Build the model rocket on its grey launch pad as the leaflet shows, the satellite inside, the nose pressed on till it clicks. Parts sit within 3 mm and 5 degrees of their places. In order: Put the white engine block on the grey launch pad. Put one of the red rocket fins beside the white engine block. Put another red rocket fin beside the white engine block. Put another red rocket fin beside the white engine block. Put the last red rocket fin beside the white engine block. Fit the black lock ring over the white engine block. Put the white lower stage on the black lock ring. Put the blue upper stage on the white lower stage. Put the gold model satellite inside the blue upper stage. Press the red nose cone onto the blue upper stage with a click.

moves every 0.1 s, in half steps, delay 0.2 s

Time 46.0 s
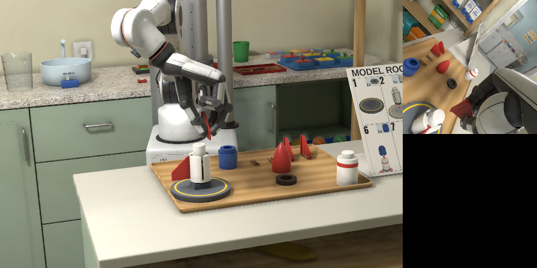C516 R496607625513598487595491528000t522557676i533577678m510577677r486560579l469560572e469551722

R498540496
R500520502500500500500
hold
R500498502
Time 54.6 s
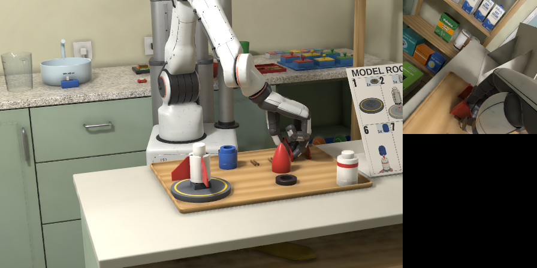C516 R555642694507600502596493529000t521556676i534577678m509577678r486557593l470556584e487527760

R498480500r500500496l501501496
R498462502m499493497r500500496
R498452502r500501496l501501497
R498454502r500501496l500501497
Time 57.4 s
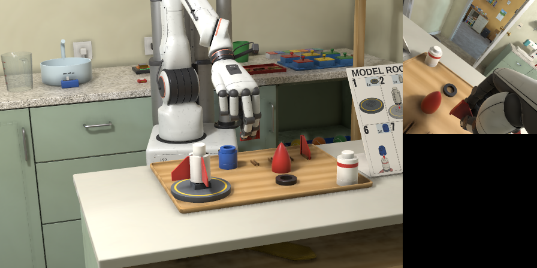C516 R522621673504600494526493404000t521557676i534576678m509577678r486560580l469559573e472523798

R466486479500548504500
R463484476498552502500
R457484472498560502500
R453482471500566504500
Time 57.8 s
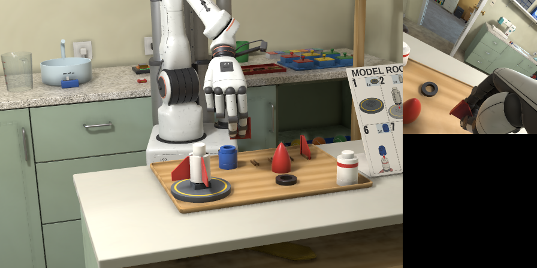C516 R515618669501600494491494401000t521557676i534576678m509577678r486560580l469559573e472523796

R453482469500568504500
R452480467500568504500
R453482469502570502500
R453484469502568502500
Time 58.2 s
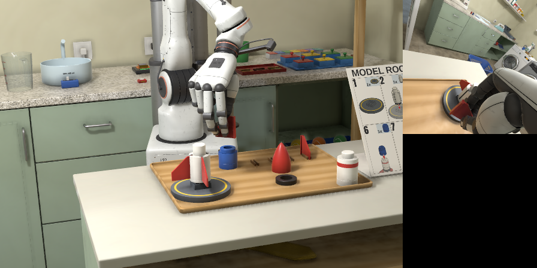C516 R504614662497600494444494418000t521557676i534576678m509577678r486560580l469559573e477522785

R453486469500566504500
R453490471500564504500
R459500476502556504500m499492496r499501499
R468510481502544502500
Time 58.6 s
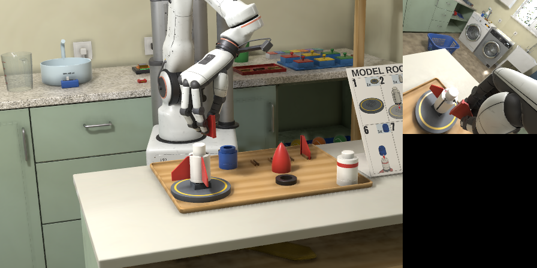C516 R494611655495600496411494455000t521557676i534576678m509577678r486560580l469559573e484524769

R479524486502530502500
R487530493500516502500
R496518498
R498504502
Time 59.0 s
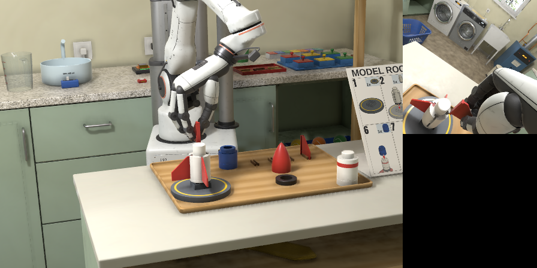C516 R489615652493600498403493478000t521557676i534576678m508577677r485561579l469559572e488528758

hold
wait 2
R498498500498498500500
R500502498
R500504498
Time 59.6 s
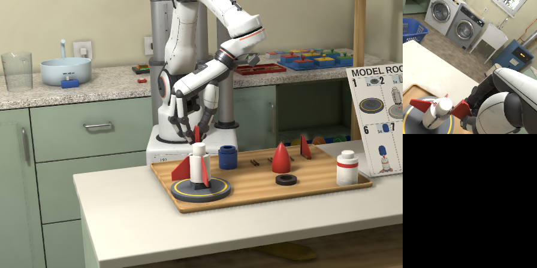C516 R489616652493600498403493478000t521557676i534576678m508577677r485561579l469559572e488528758

R498504498
R496504500
R494504503
R494504503
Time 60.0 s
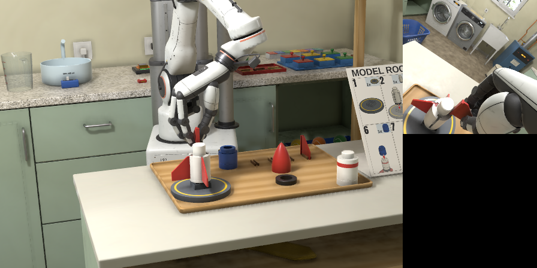C516 R489617651493600497403492477000t521557676i534576678m508577677r485561579l469559572e488528758

R496504500
R500504500
R500504502
R500504502
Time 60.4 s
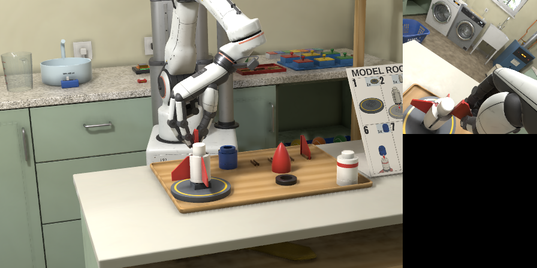C516 R489619651493600497403493477000t521557676i534576678m508577677r485561579l469559572e488528757

hold
hold
hold
R498518502
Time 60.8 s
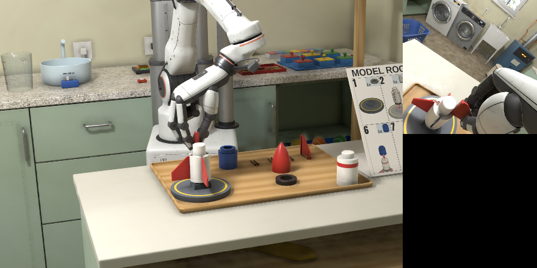C516 R489620651493600497403492477000t521557676i534576678m508577677r485561579l469559572e488528757

R498536502
R498546502
R498544502
R498540502
